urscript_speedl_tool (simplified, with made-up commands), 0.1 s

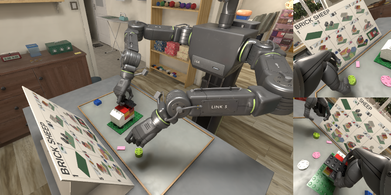R -90 424 541, 14 99 2, -62 10 -78, 17, tips 14 18 91, 14 58 91, 5 38 53, -9 36 47, -18 35 43. L -23 428 339, -15 96 25, 86 0 52, 27, tips 13 -12 91, 13 -67 92, 6 -36 62, -9 -34 55, -18 -32 50. Base. Camera 535, 1 59 81, 100 -1 0

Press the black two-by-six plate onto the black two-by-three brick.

right: speedl(in_tool([0.001, -0.002, -0.005, 0.00, 0.00, 0.00]), a=5)
right: rq_move(250)
right: set_thumb([-0.006, -0.016, 0.017])
right: set_index([-0.005, 0.029, 0.017])
right: set_middle([0.000, 0.000, 0.000])
right: set_ring([0.000, 0.000, 0.000])
right: set_little([0.000, 0.000, 0.000])
left: speedl(in_tool([0.000, 0.000, 0.000, 0.00, 0.00, 0.00]), a=5)
left: rq_move(169)
left: set_thumb([0.000, 0.000, 0.000])
left: set_index([0.000, 0.000, 0.000])
left: set_middle([0.000, 0.000, 0.000])
left: set_ring([0.000, 0.000, 0.000])
left: set_little([0.000, 0.000, 0.000])
set_base([0.000, 0.000, 0.00])
